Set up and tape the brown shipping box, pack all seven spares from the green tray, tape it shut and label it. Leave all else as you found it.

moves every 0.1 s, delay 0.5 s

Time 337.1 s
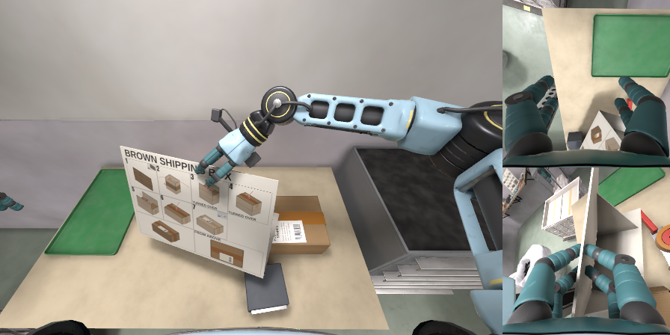C550 R470586316428564473516553583000t519491630i519503629m481503630r481491631e580545300 L351602290500600500499500600090t519553631i519447631m481447631r481553631e375543217 E500550

hold
hold
R501499499500500501500t500525485i500467473m500462466r500541465
hold
hold
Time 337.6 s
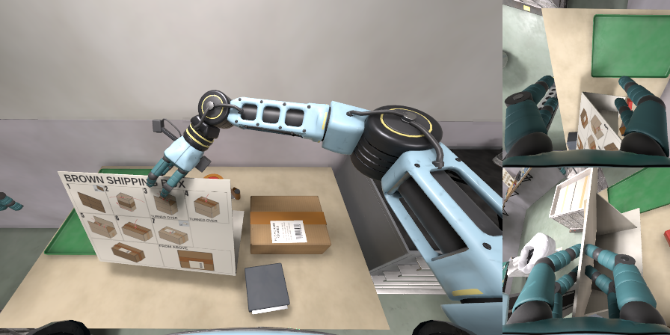C550 R446589311434564459500553585000t519491630i519503629m481503630r481491631e554550304 L352602290501600500499500600090t519553631i519447631m481447631r481553631e376543217 E500550

R496502495500495501500
R492506492500491501500
R491518493500490501500
R494530496
R497540500500497500500
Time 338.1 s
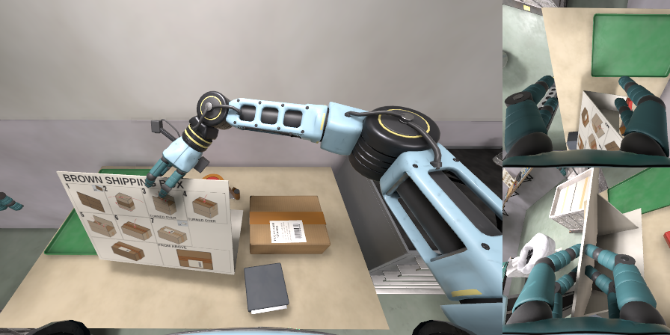C550 R446589311434563460499553585000t519491630i519503629m481503630r481491631e553550304 L352601290501600500499500600090t519553631i519447631m481447631r481553631e375543217 E500550

R501544502
R502539503
R502531502
R502523502
R502519502
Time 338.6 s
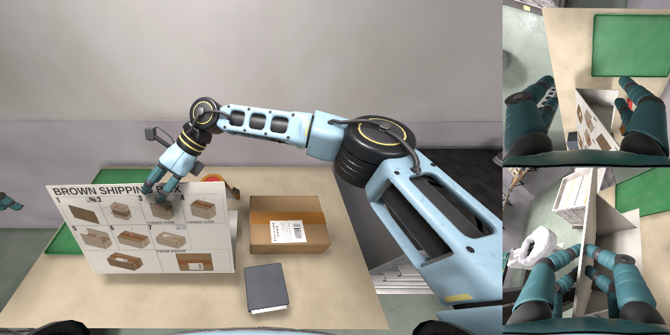C550 R443595309438563454491553584000t519491630i519503629m481503630r481491631e547554303 L352601290500600500499500600090t519553631i519447631m481447631r481553631e376543217 E500550

R503516504499500501500
R504515506498500502500
R506514508496500503500
R507514510495500503500
R508514510494500503500
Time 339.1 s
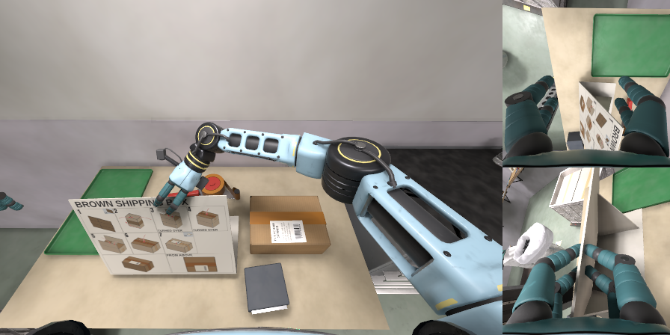C550 R442611311438563453490553584000t519491630i519503629m481503630r481491631e544563301 L352601290500600500500500600090t519553631i519447631m481447631r481553631e376543217 E500550

R507513510495500503500
R505509506t500525484i500467474r500542464
R503504502498500501500
hold
hold
